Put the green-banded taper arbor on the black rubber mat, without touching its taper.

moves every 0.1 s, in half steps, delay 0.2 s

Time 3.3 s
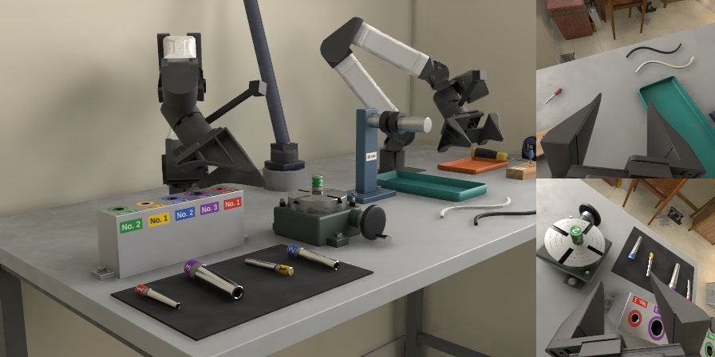C511 R494551507551569449483450415075 L620553605524564427403512479075

hold
R502496500495492505500
R506490503485480513500
R513480507473464525500
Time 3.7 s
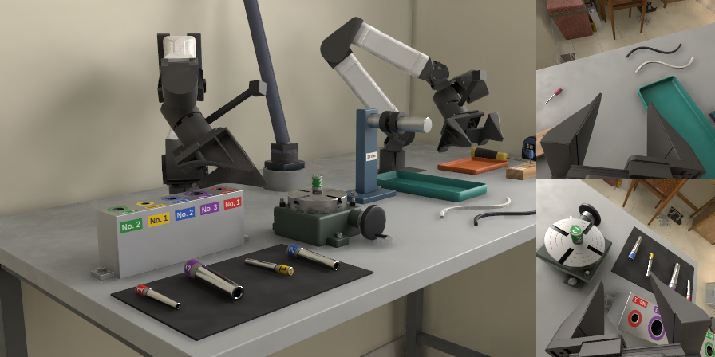C511 R494551507551569449483450415075 L620553605524564427403512479075

R519476510463450534500
R526474513458442541500
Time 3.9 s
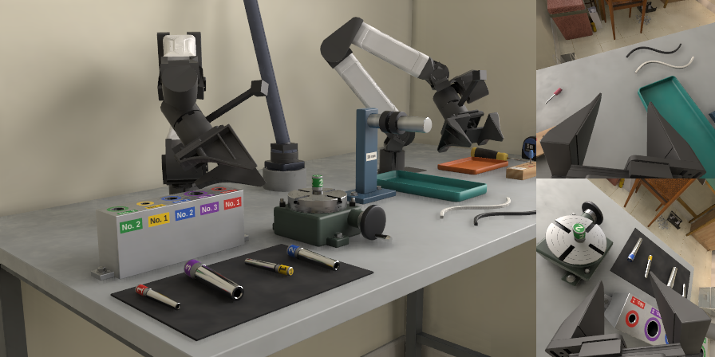C511 R495550507551569449493444417075 L620553605524564427403512479075

R528478514457438543500
R531480516457438545500
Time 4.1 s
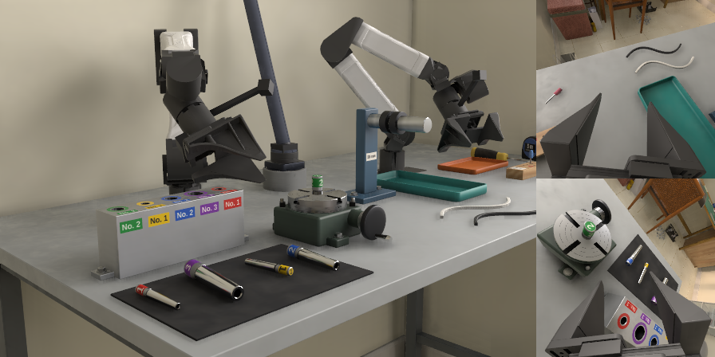C511 R497548508552568449513434426075 L619553605524564427403512479075

R531482516455438544500
R533488517455438544500
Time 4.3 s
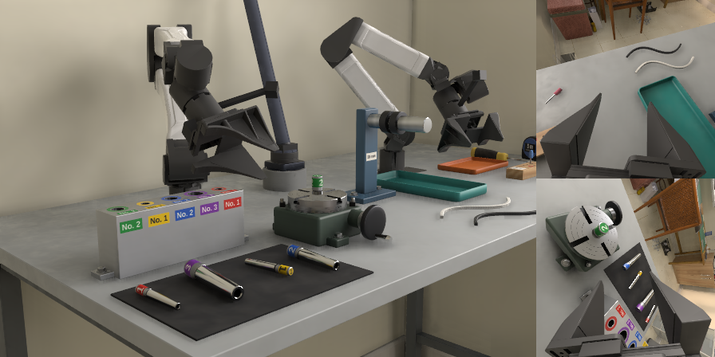C511 R500546510553569450537429441075 L620553605524564427403512479075

R533490517455438544500
R535492517455438544500
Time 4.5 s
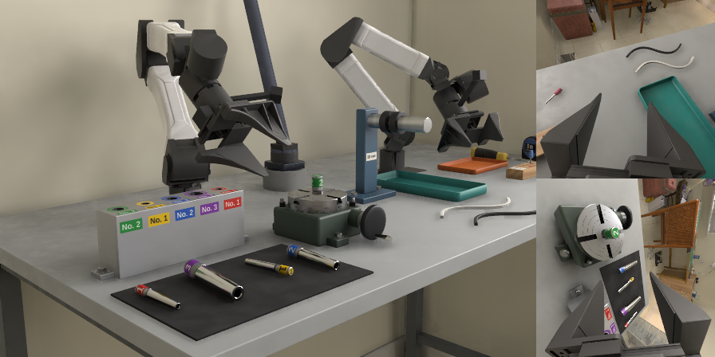C511 R503544511553569451557428461075 L620553605524564427403512479075

R535492517455436542490
R533494517455438542500
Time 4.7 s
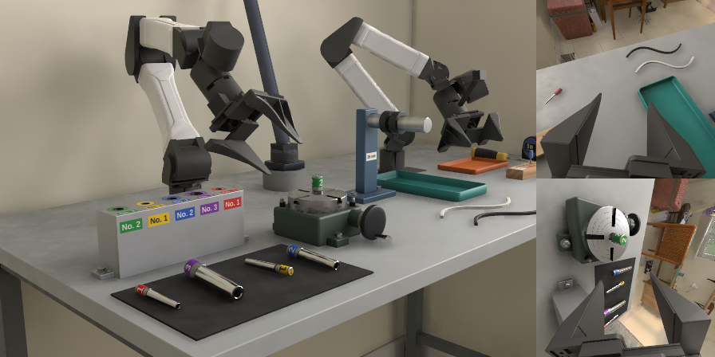C511 R506544513553570451573434484075 L620553605524564427403512479075

R534498515453438542489
R534500515453438544500
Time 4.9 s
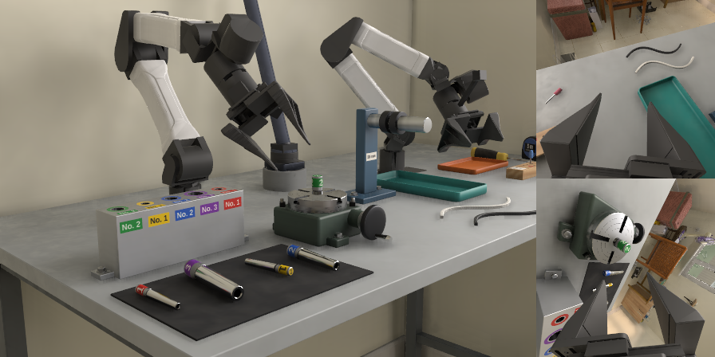C511 R509543515553570453582444509065 L620553605524564427403512479075

R532504512453436544490
R526504511458442539500
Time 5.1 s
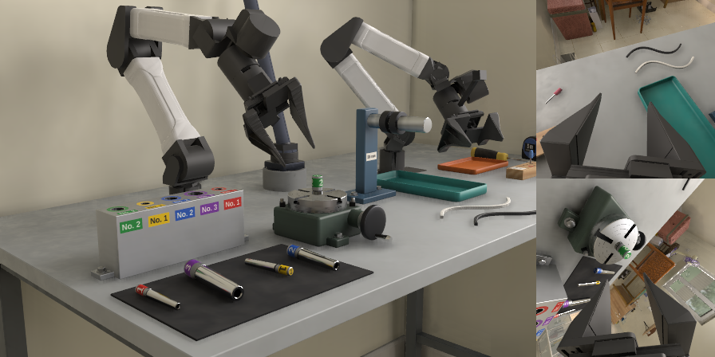C511 R512544516553571453585459533055 L620553605524564427403512479075

R521504508465452532500
R515502507473466523500
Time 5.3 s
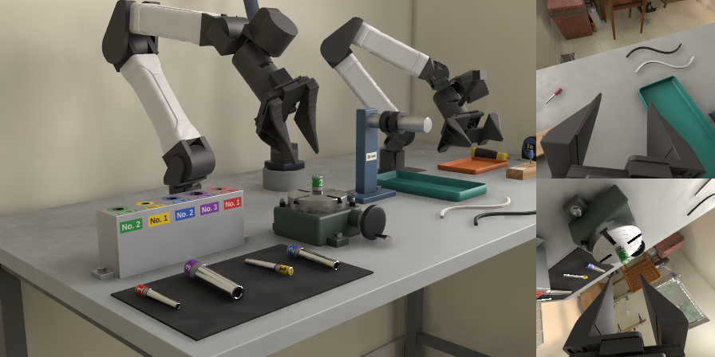C511 R515544517552571453580478555045 L620553605524564427403512479075

R512500502483476515500
R508498502490486508500
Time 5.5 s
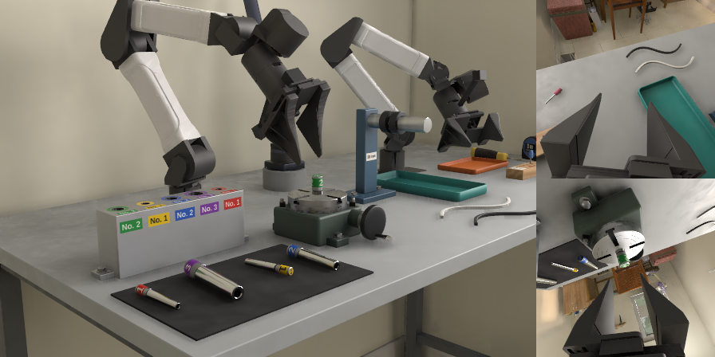C511 R516545518552572453573492568045 L620553605524564427403512479075

hold
hold
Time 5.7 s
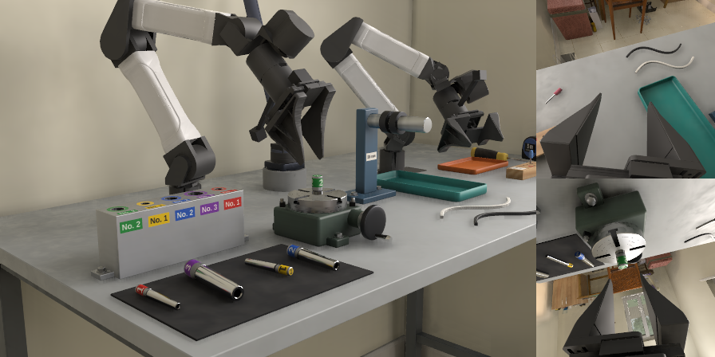C511 R517545519551572454568498573045 L619553605524564427403512479075

hold
R507508493496500499493
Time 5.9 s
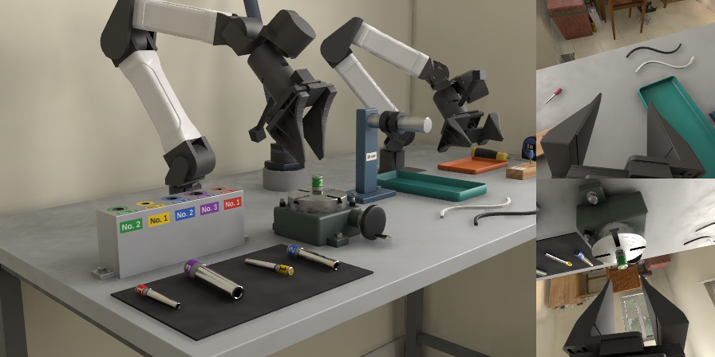C511 R517546519551572454567500574045 L620553605524564427403512479075

R510522490496500501500
R510534490495500503500
R508540491495500505500
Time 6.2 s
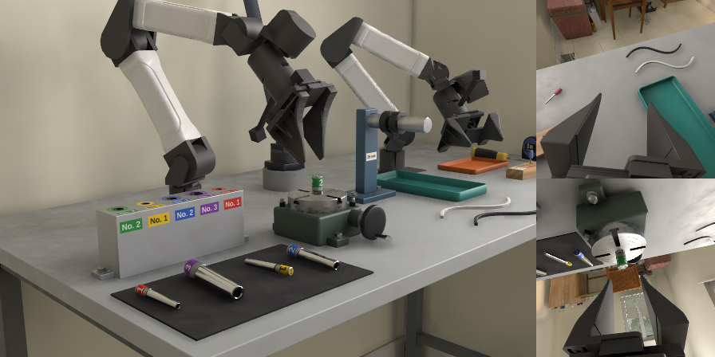C511 R518546519551572453567500574041 L619553605524564427403512479075

R505536495495500505500
R505530497
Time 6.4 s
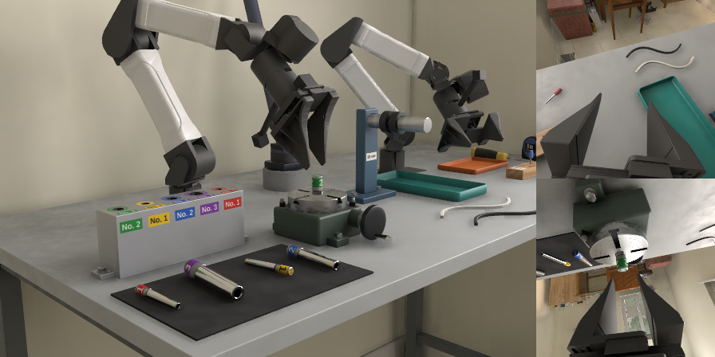C511 R519548518551572452567501574038 L619553605524564427403512479075

R503520496
R502512498498498502500
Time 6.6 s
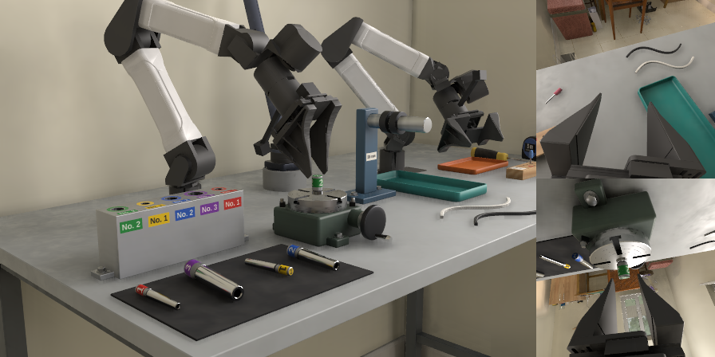C511 R519552517550572451568503574038 L620553605524564427403512479075

R502508500
hold
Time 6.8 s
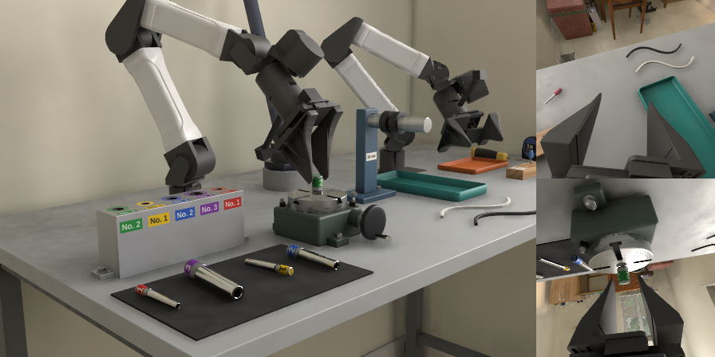C511 R520554517549572451568504573038 L620553605524564427403512479075

hold
R498504500500500502500
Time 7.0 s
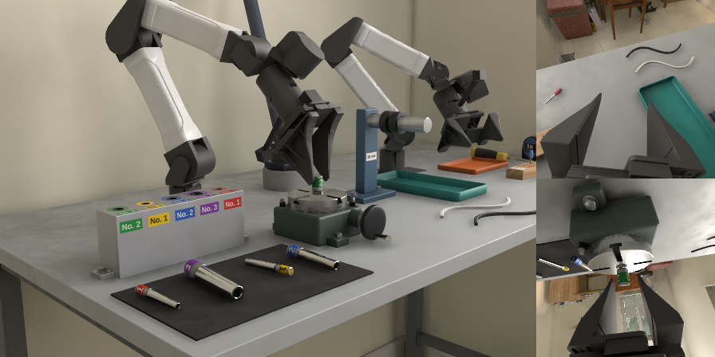C511 R520554517550571451567504574038 L620553605524564427403512479075

R498504500500500502462
hold
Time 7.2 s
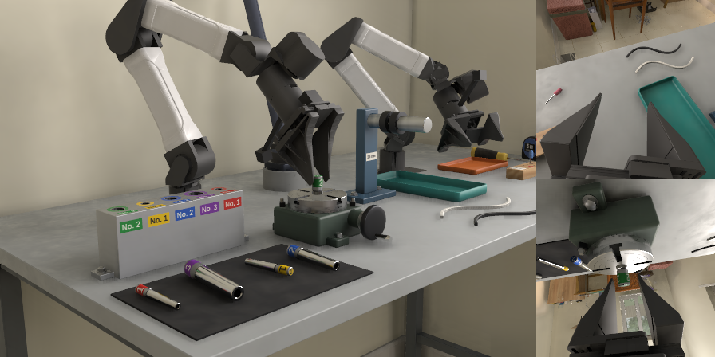C511 R520554517550571451567504574038 L620553605524564427403512479075

hold
hold
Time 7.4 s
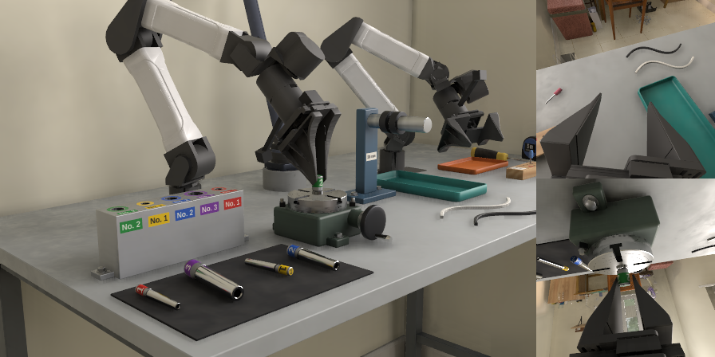C511 R520554516549571450568506573017 L620553605524564427403512479075

R502502502
R502492500
R502480500
R504458499
R507434497
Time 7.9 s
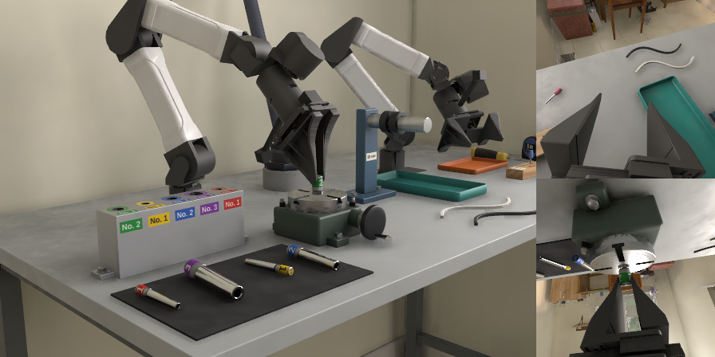C511 R519554516549571450568505573017 L620553605524564427403512479075

R507410497
R505408497
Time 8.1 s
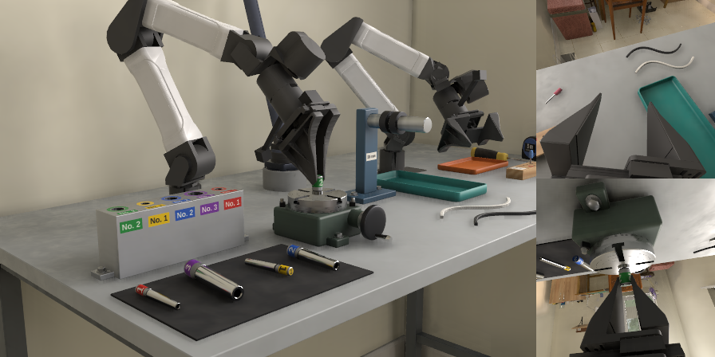C511 R519553516548573451568505574017 L620553605524564427403512479075

R504414499
R507426497
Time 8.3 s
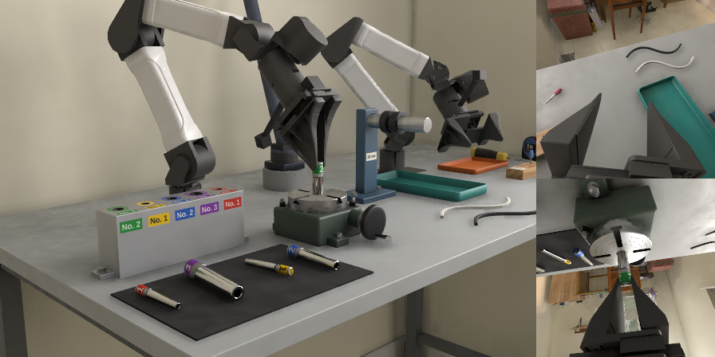C511 R520546516548573451567506574017 L619553605524564427403512479075

R507444495
R507460495
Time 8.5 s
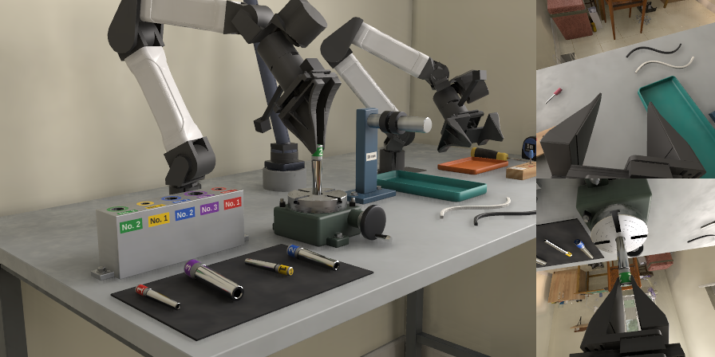C511 R519539516548573451567506574017 L620553605524564427403512479075

R507472495
hold
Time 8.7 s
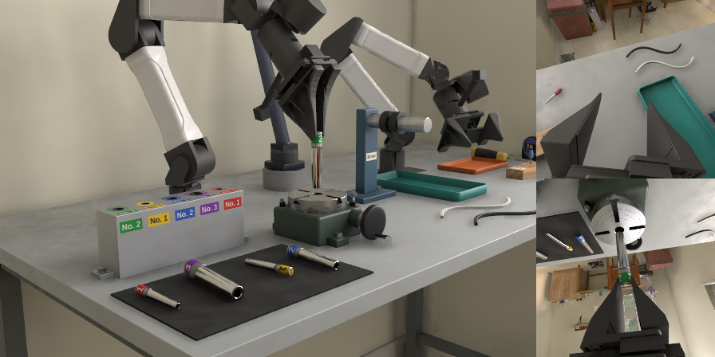C511 R519535516548573451567506574017 L619553605524564427403512479075

hold
hold
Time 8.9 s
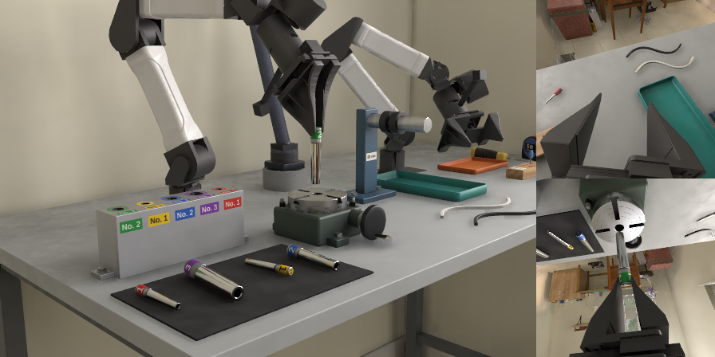C511 R519534516547574452567506574017 L620553605524564427403512479075

R493484472502502498500
R473484448507504503500
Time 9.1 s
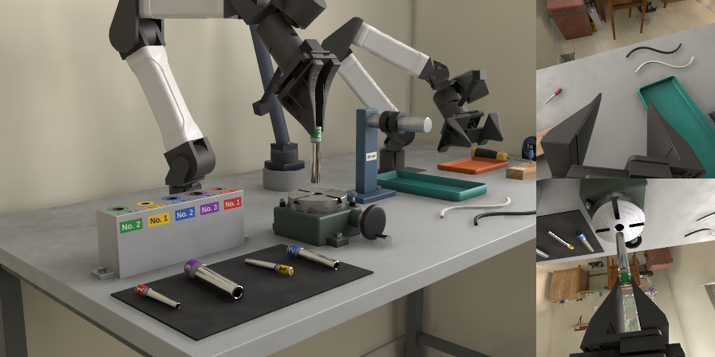C511 R519534516547574452567506574017 L620553605524564427403512479075

R454488420515506509500
R443492405518506514500
